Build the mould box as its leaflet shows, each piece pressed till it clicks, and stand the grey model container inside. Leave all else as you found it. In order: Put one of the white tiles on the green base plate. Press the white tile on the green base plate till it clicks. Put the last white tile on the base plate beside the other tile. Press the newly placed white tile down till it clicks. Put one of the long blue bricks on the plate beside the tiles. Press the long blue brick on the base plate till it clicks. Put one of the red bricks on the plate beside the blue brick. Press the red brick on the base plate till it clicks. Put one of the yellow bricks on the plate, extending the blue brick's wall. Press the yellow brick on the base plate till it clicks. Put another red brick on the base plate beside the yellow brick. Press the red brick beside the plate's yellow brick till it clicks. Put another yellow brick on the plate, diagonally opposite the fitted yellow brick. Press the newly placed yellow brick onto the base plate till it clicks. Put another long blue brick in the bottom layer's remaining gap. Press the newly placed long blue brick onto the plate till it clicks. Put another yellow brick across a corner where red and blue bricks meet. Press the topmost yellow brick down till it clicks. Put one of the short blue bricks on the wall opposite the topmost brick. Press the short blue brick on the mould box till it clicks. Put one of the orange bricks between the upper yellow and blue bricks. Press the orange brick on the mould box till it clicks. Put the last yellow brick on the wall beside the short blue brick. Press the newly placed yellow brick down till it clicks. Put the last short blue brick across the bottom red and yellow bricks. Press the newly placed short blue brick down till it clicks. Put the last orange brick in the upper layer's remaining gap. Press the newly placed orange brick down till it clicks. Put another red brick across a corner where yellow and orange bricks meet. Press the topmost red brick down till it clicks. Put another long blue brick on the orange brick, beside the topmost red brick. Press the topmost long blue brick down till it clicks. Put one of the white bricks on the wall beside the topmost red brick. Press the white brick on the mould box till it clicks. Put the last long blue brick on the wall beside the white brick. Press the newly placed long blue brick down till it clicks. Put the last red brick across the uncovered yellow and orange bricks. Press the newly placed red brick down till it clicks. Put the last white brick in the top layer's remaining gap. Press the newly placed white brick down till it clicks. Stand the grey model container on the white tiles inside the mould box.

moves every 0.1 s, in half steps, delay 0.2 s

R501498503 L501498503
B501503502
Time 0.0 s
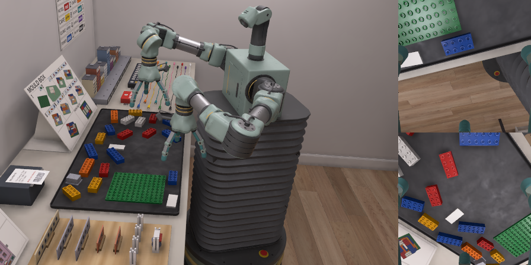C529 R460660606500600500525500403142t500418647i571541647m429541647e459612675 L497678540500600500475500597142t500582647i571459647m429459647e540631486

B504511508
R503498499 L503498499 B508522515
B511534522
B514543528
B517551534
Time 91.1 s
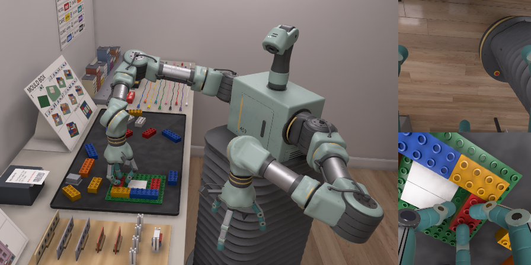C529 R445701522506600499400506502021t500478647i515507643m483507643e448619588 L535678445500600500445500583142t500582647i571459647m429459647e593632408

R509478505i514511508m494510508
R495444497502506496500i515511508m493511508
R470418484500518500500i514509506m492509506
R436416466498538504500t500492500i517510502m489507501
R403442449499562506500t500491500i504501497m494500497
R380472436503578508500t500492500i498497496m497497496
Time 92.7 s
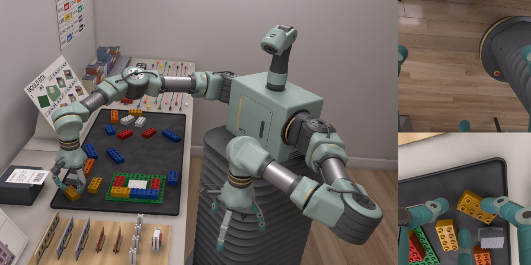C529 R411697503501600500427500569046t500469647i527516647m473515647e453625559 L535678445500600500445500583142t500582647i571459647m429459647e593632408

hold
R503506504
R503512504
R502524501
R502530501
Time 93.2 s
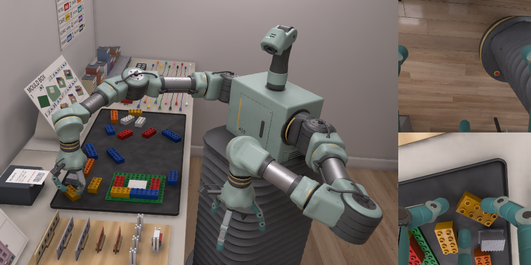C529 R411698503500600500428500569046t500469647i527516647m473515647e452626559 L535678445500600500445500583142t500582647i571459647m429459647e593632408

R504532502
R503528504
R503518504
hold
hold
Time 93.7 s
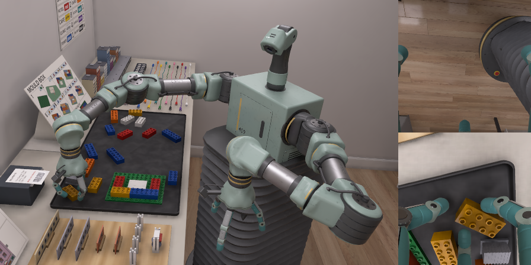C529 R411704503500600500428500569046t500469647i527516647m473515647e452630559 L535678445500600500445500583142t500582647i571459647m429459647e593632408

Rt500505500i496498500m504498500
Rm505498500
Rt500505500i496498500m505498500
Rt500505500i496497500m505497500
Rt500505500i496497500m504497500
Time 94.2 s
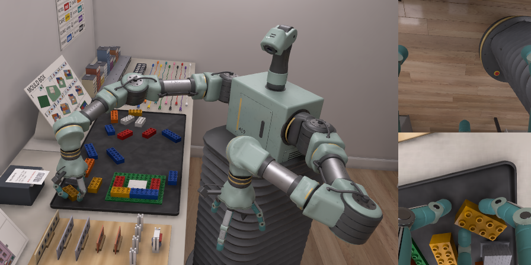C529 R411704503500600500428500569038t500474647i524514647m477514647e452630559 L535678445500600500445500583142t500582647i571459647m429459647e593632408

Rt500505500i499500500m500499500
Rt500505500i500501500
Rt500505500m500501499
Rt500505500
Rt500505500
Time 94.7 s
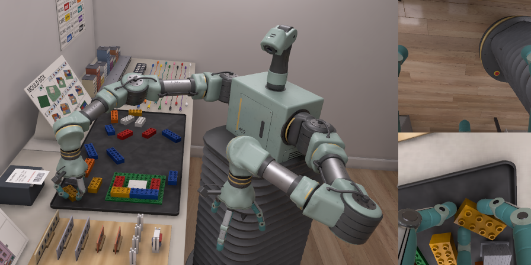C529 R411704503500600500428500569032t500481647i523513647m477513647e452630559 L535678445500600500445500583142t500582647i571459647m429459647e593632408

Rt500505500
Rt500505500
hold
Rt500503498i494496497m505497498
Rt500505497i489493496m509495497
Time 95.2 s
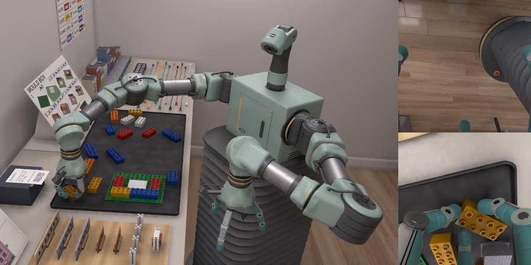C529 R411704503500600500428500569028t500488647i524514647m477513647e452630559 L535678445500600500445500583142t500582647i571459647m429459647e593632408

hold
Ri491496497
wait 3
Rm508497497
hold
hold
R504464505
R510434507500504500500
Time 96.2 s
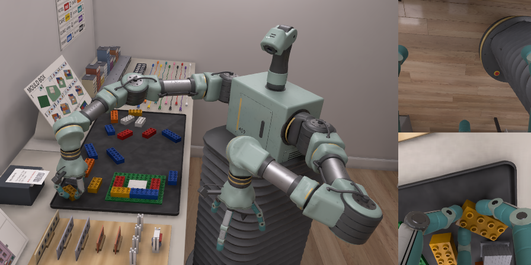C529 R411705503500600500428500569024t500489646i522512646m479512646e452630559 L535678445500600500445500583142t500582647i571459647m429459647e593632408

R533422520499530502500
R558434535500558500500
R579458548500584500500
R586476552500598500500i491497497m509497497
R587490550500606500500
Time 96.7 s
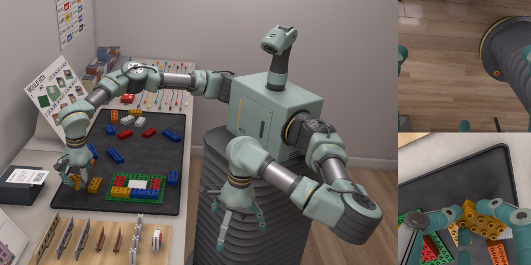C529 R418693507500600500447500585024t500489646i522512646m479512646e451619569 L535678445500600500445500583142t500582647i571459647m429459647e593632408

R583496548501610498500e496478563
R582498546501612498500e496488554
R578496546501612498500e497492548
R578498546501612498500
R576496545501612498500
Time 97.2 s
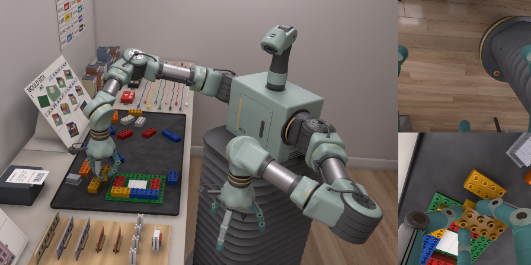C529 R434692517500600501520499598024t500489646i522512646m479512646e449615583 L535678445500600500445500583142t500582647i571459647m429459647e593632408

R578498546501610498500
R578498546501610498500
R581498547501610498500
R585498549501610498500
R583498548501600498500
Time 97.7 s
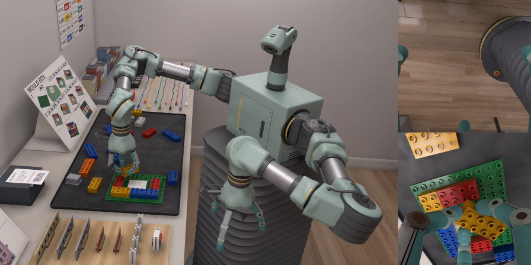C529 R450692526501600500583499556024t500489646i522512646m479512646e449616594 L535678445500600500445500583142t500582647i571459647m429459647e593632408

R578500546501586498500
R561506534501564498500t500503498i490498496
R543516525501544498500
R523520512
R511518506i491497497m509498497
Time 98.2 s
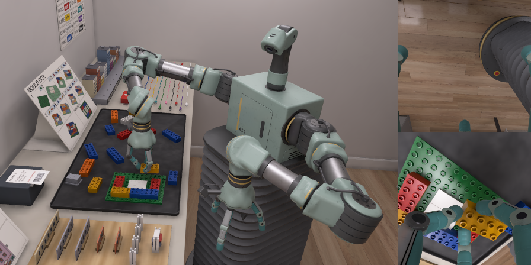C529 R464693534502600500600498503025t500489646i521513646m478512646e449619601 L535678445500600500445500583142t500582647i571459647m429459647e593632408

R505512503
R504506502500502500500
Rm510498497
hold
hold
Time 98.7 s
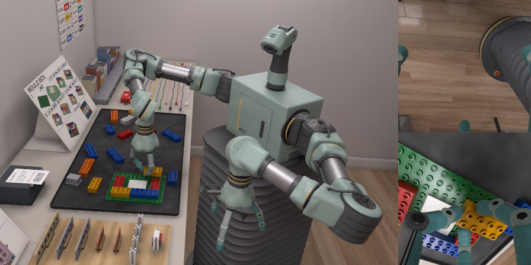C529 R465696534502600500600498498025t500489645i522513646m479512646e448621601 L535678445500600500445500583142t500582647i571459647m429459647e593632408

Rm510497496
hold
R499498502
Rt500502499m509498497
R500498500
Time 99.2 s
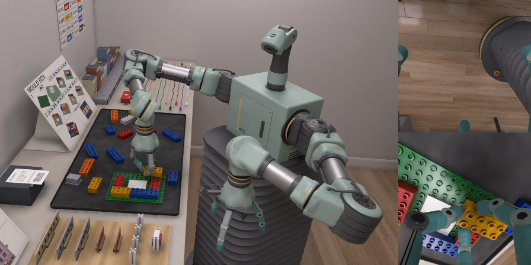C529 R465696534502600500600498498025t500489645i522513646m479512646e448621601 L535678445500600500445500583142t500582647i571459647m429459647e593632408

hold
hold
R499498502
R499502502500498500500
R499510502
R501520503
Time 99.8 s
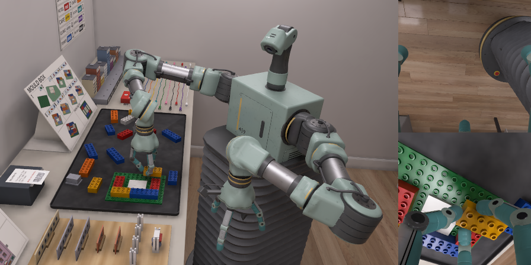C529 R465696534502600500600498498025t500488645i522513646m479512646e448621601 L535678445500600500445500583142t500582647i571459647m429459647e593632408

R502524501
R502524501m510498496
R500520500i490497496
R502514501
R502510501
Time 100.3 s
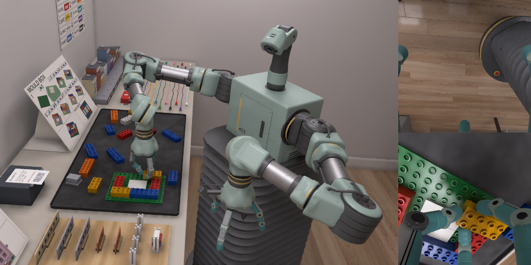C529 R465701534502600500600498499025t500488645i522513646m479512646e448624600 L535678445500600500445500583142t500582647i571459647m429459647e593632408

R502508501t500501500i492498498m507498498
Ri497499500m502499500
Rt500499500i500501500m499501500
Rt500498500i502501500m498502500
Rt500496500i503502500m497502500
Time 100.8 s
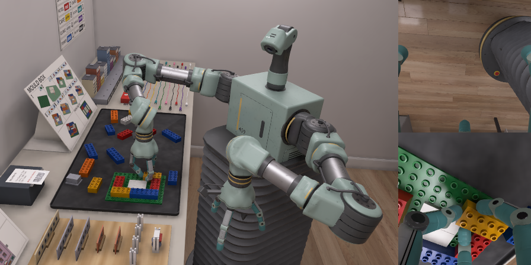C529 R465703534502600500600498499026t500488646i523513647m478512646e448625600 L535678445500600500445500583142t500582647i571459647m429459647e593632408

Rt500495500i503503500m496503500
Rt500486501i506504500m494503501
Ri504503500m496502501
Ri501500500m500500501
Rt500496500i497498500m502499500
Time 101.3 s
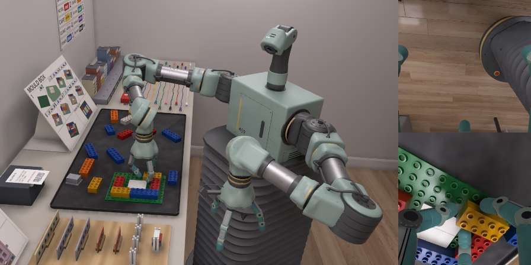C529 R465703534502600500600498499043t500475647i528516647m473516646e448625600 L535678445500600500445500583142t500582647i571459647m429459647e593632408

hold
hold
R501484503
R502470501t500505500i496498500m504498500e503476499
R505464503500494500500i495498500m504497500
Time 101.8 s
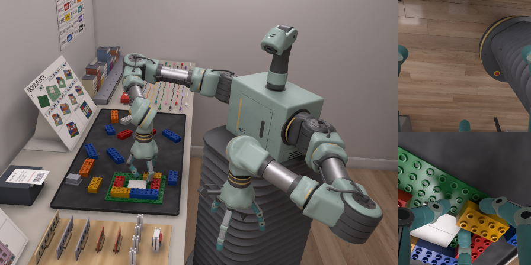C529 R465703534502600500600498499042t500471647i526515647m474515647e448625600 L535678445500600500445500583142t500582647i571459647m429459647e593632408

R511468506503482499500t500505500i495498500m504497500
R520478509505458498500t500503500i496498500m504497500
R532486512510434498500t500504499i496497499m504498499
R535496514512424499500t500501500i498499500m502499500
R534502513511430501500
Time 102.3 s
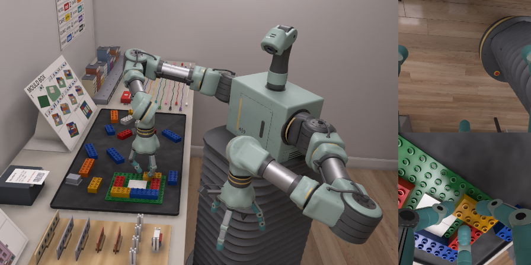C529 R467697535502600503598497518029t500478647i520512647m480511647e448620599 L535678445500600500445500583142t500582647i571459647m429459647e593632408

R522510509506452501500
R512518507
R505528503
R503536504
R501542503
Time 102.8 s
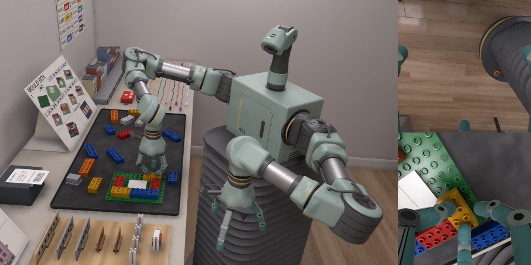C529 R472699536500600508587496548025t500480646i519511647m483510645e448618595 L535678445500600500445500583142t500582647i571459647m429459647e593632408

R503546504m497502502
R503542504t500495503
Rt500494503i499499499m495501503
Rt500497502i495496498m499498502
Rt500500501i491495496m502496500
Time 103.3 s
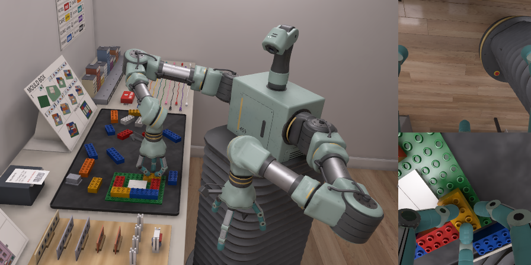C529 R471701536498600506588499548021t500484643i519511647m486511643e448620594 L535678445500600500445500583142t500582647i571459647m429459647e593632408

R503538508
Ri495497498m500496501
R503512511t500497503i500499500m498497502
R504472514
R485446533505498496500
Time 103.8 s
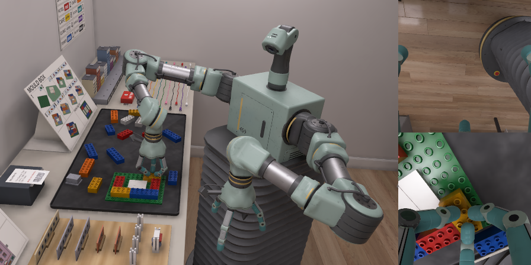C529 R471701535499600506587499549013t500485641i511507643m488511642e448620594 L535678445500600500445500583142t500582647i571459647m429459647e593632408

R450434557501496498500
R415446584496492500500t500498501i502502501m499500501e525468620
R390470605493490501500t500491502i510506502m492504502e533488639
R376486615491488500500t500483502i518511503m484509503
R369494619491486500500t500483501i519511502m483510502
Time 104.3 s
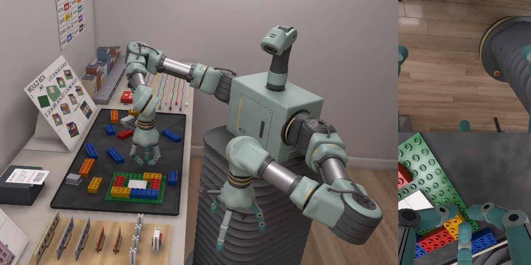C529 R460693547500600505586497552020t500480645i514508644m484509644e452615611 L535678445500600500445500583142t500582647i571459647m429459647e593632408

R375500613494486499500
R390506600496488500500t500495500
R419514577497492501500
R451524546
R477526522
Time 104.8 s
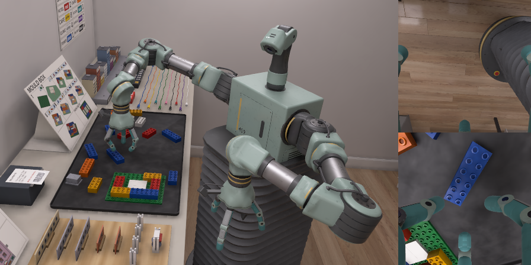C529 R436693568501600500581499559058t500463646i532519646m468519646e459619633 L534678445500600500445500583142t500582647i571459647m429459647e593632408

hold
hold
R502502501
hold
R502498501
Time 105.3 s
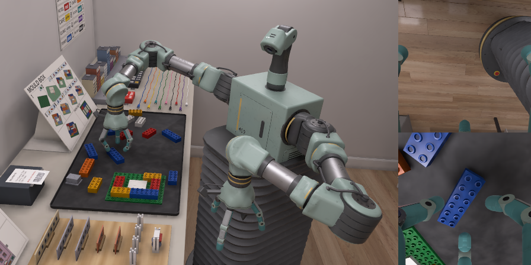C529 R433697571500600500581500559059t500463646i533519646m467519646e459621634 L534678445500600500445500583142t500582647i571459647m429459647e593632408

R502498501
R502504501
R503512499
R503522499
R503530499
R502532501
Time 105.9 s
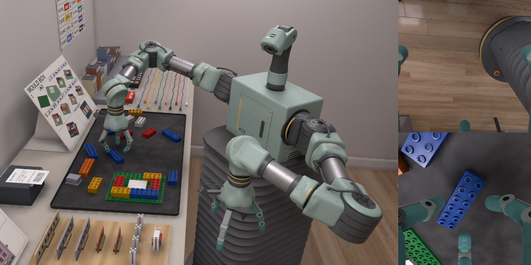C529 R433699571500600500581500559059t500463646i533519646m467519646e459622634 L534678445500600500445500583142t500582647i571459647m429459647e593632408

R502528501
hold
hold
hold
Rt500503500i497498500m503498500
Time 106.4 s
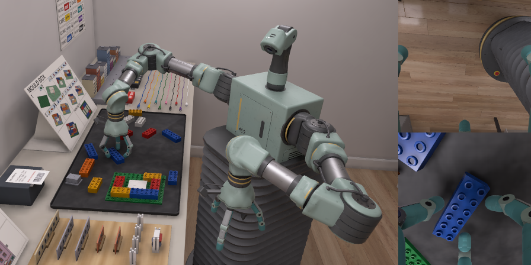C529 R433704571500600500581500559059t500463646i533519646m467519646e458624633 L534678445500600500445500583142t500582647i571459647m429459647e593632408

Rt500511500i490494500m510494500
Rt500511500
Rt500511500i490494500m510494500
Rt500501500i499500500m501499500
Rt500504498i497497498m503497498
Rt500507496i493494496m507494496
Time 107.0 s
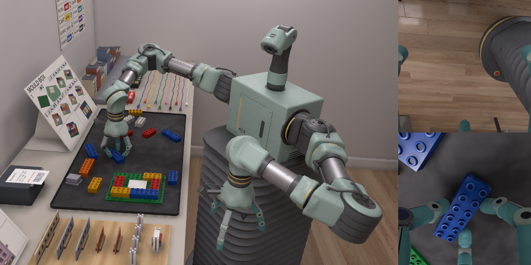C529 R433704571500600500581500559041t500471647i524515647m476515647e458624633 L534678445500600500445500583142t500582647i571459647m429459647e593632408

hold
Rt500510497i493493497m507494497
R503498499m503495499
Ri496493498e497496494
Rt500509497i498493499m501494499
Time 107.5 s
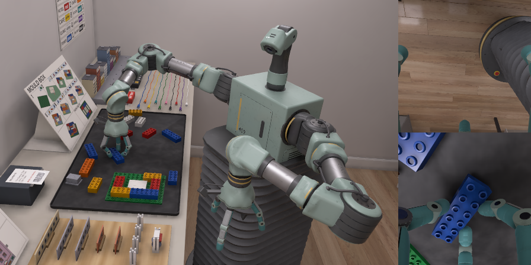C529 R433704571500600500581500559036t500471646i521514645m480514645e458624633 L534678445500600500445500583142t500582647i571459647m429459647e593632408

hold
R502498501
Ri499492498m500493499
R504478497500496500500
R507444490499494502500
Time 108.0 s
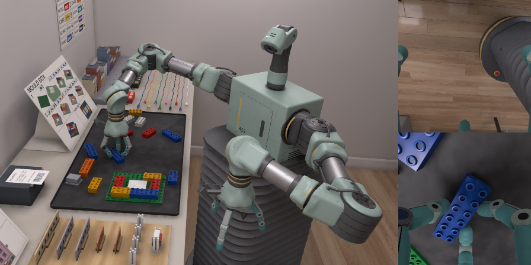C529 R433704571500600500581500559036t500471646i521514645m480514645e458624633 L534678445500600500445500583142t500582647i571459647m429459647e593632408

R521424464499474502500
R542426425497442501500
R561448390497414501500i500493499m499494499e471452417
R570470372497396501500
R570488372497394501500
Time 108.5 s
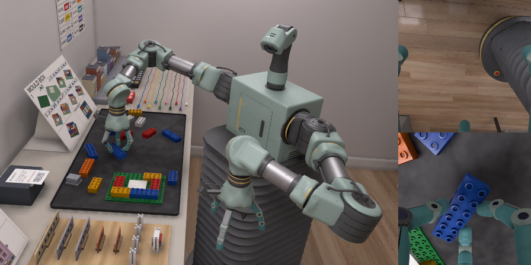C529 R437694564500600499568501573036t500470647i521513645m480513645e457618628 L535678446500600500445500583142t500582647i571459647m429459647e593632408

R567496382497404501500
R555504405497426501500
R539512435496450500500
R523520465498472499500
R512520486
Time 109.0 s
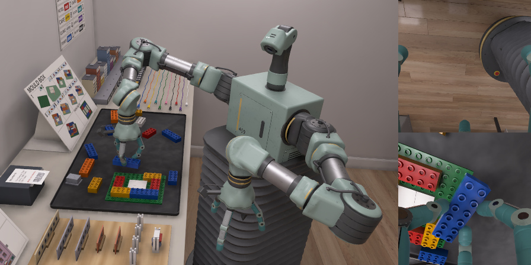C529 R449692540499600498509502600036t500470647i521513645m480513645e451613607 L535678445500600500445500583142t500582647i571459647m429459647e593632408

R505514496
hold
R501500503497500501500
hold
hold
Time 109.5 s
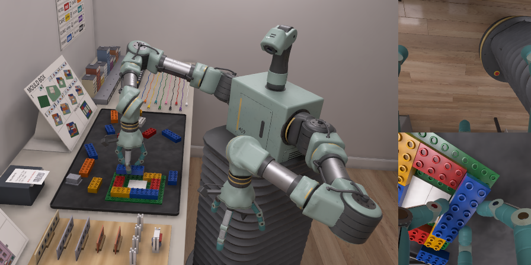C529 R451696537500600498500502600036t500470647i521513645m480513645e450615605 L535678445500600500445500583142t500582647i571459647m429459647e593632408

hold
R499500502
R498504504
R500512504
R501520503
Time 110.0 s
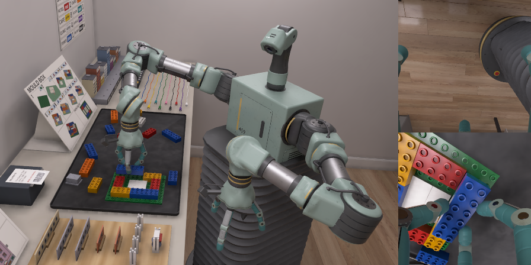C529 R451696537500600496500504600036t500470647i521513645m480513645e450615606 L535678445500600500445500583142t500582647i571459647m429459647e593632408

R504524502t500511497
R504524500
R503520499
R503514499
R502510501
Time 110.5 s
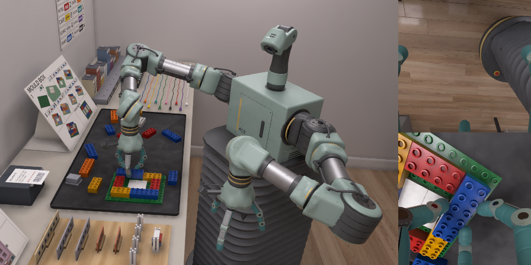C529 R451701537500600497500503600036t500470647i521513645m480513645e450618605 L535678445500600500445500583142t500582647i571459647m429459647e593632408

R502508501t500508497i499496499m500496500
Rt500503499i500498500m500499500
Rt500499500i501500500m499500500
Rt500498500i502501500m498501500
Rt500496500i504501500m496501500
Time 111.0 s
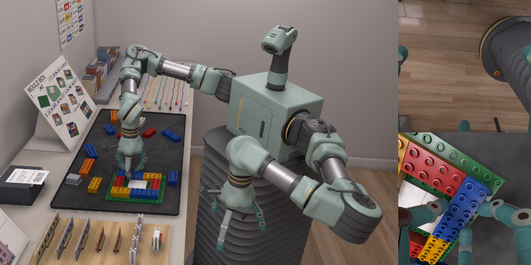C529 R451702537500600496500504600037t500469647i521514645m480513645e449619605 L535678445500600500445500583142t500582647i571459647m429459647e593632408

Rt500496500i505502500m495502500
Ri507503501m492503501
Rt500499500i506502501
hold
Rt500501500m498501501
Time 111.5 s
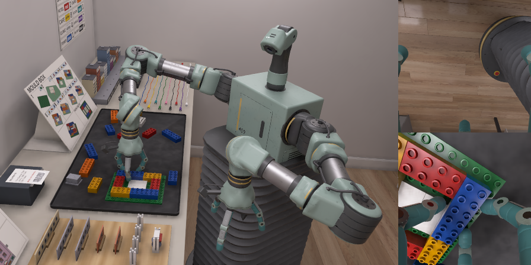C529 R451703537500600496500504600050t500465647i528517646m472516646e449619605 L535678445500600500445500583142t500582647i571459647m429459647e593632408

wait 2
R502484501
R502470501t500505500i497498500m504498500
R503464499t500512500i490494500m510494500
R502466496m510494500
R502478488497500501500t500503499i497498499m504497499
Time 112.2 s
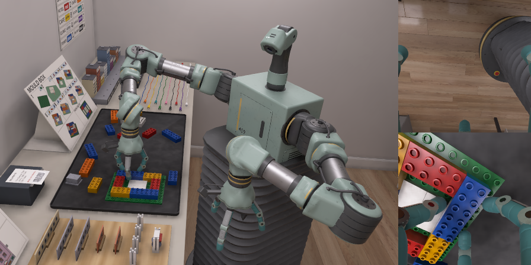C529 R451700537500600496501504600049t500468647i528516646m472517647e450617605 L535678445500600500445500583142t500582647i571459647m429459647e593632408

R501486480494502499500t500507498i492496498m508495497
R503496477494502499500t500501500i499500500m501499500
R502504479494502499500t500505499i495497499m505497499
R501510485t500506498i494496497m507496497
R501518494t500501500i500500501m501500500
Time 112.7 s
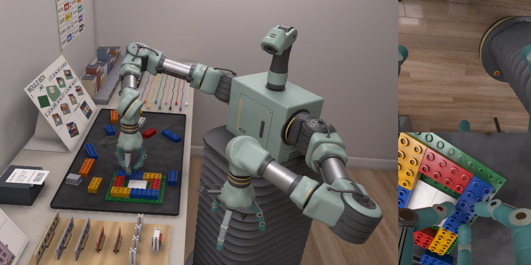C529 R452697533500600494501506600027t500479646i519511645m482511646e450617604 L535678445500600500445500583142t500582647i571459647m429459647e593632408

R503528499497500501500t500497502m497502502e496514491
R501536503t500496502
R503540504i504502502
R502548505m495502503
R502548505i505502504
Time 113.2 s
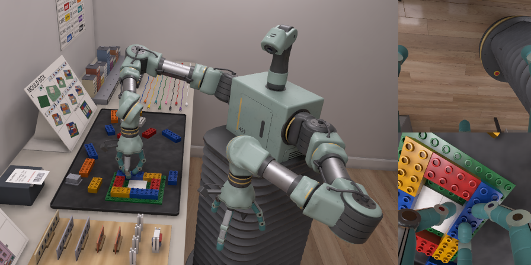C529 R452700532499600492501508600022t500479647i516510644m485509644e449618603 L535678445500600500445500583142t500582647i571459647m429459647e593632408

R500542504i505503505m493504505
Rm492504506
Ri507504506m492504506
Rm491505507
Ri509505507m490505507
